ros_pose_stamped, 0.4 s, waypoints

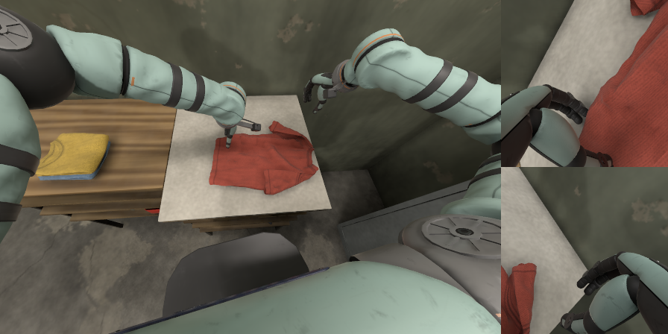R 495 -305 143, 0 0 -100, 100 10 0, 36, tips 13 15 104, 18 63 105, 4 64 105. L 512 -50 24, -20 21 -96, -95 20 24, 53, tips 13 -7 104, 18 -72 105, 3 -72 105. Base. Head -14 52. Camera 154 -20 485, 45 -15 -88, -24 -97 4
right_pose: {position: {x: 0.4949, y: -0.3046, z: 0.1425}, orientation: {x: 0.671, y: 0.741, z: -0.002, w: 0.000}}
right_gripper: {position: 0.0357}
right_thumb: {thumb_x: 0.0128, thumb_y: 0.0152, thumb_z: 0.1045}
right_index: {index_x: 0.0180, index_y: 0.0633, index_z: 0.1053}
right_middle: {middle_x: 0.0037, middle_y: 0.0637, middle_z: 0.1049}
left_pose: {position: {x: 0.5120, y: -0.0496, z: 0.0237}, orientation: {x: 0.617, y: -0.774, z: -0.144, w: 0.014}}
left_gripper: {position: 0.0526}
left_thumb: {thumb_x: 0.0128, thumb_y: -0.0066, thumb_z: 0.1044}
left_index: {index_x: 0.0179, index_y: -0.0718, index_z: 0.1053}
left_middle: {middle_x: 0.0032, middle_y: -0.0719, middle_z: 0.1051}
base: {forward: 0.0000, left: 0.0000, turn_left: 0.000}
head: {pan: -0.243, tilt: 0.908}

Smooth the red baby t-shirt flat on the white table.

right_pose: {position: {x: 0.4946, y: -0.3049, z: 0.1423}, orientation: {x: 0.667, y: 0.745, z: 0.001, w: -0.001}}
right_gripper: {position: 0.0361}
right_thumb: {thumb_x: 0.0127, thumb_y: 0.0153, thumb_z: 0.1045}
right_index: {index_x: 0.0173, index_y: 0.0633, index_z: 0.1048}
right_middle: {middle_x: 0.0037, middle_y: 0.0639, middle_z: 0.1049}
left_pose: {position: {x: 0.5143, y: -0.0498, z: 0.0224}, orientation: {x: 0.615, y: -0.775, z: -0.144, w: 0.015}}
left_gripper: {position: 0.0520}
left_thumb: {thumb_x: 0.0130, thumb_y: -0.0073, thumb_z: 0.1043}
left_index: {index_x: 0.0178, index_y: -0.0716, index_z: 0.1053}
left_middle: {middle_x: 0.0032, middle_y: -0.0715, middle_z: 0.1052}
base: {forward: 0.0000, left: -0.0003, turn_left: 0.000}
head: {pan: -0.243, tilt: 0.907}
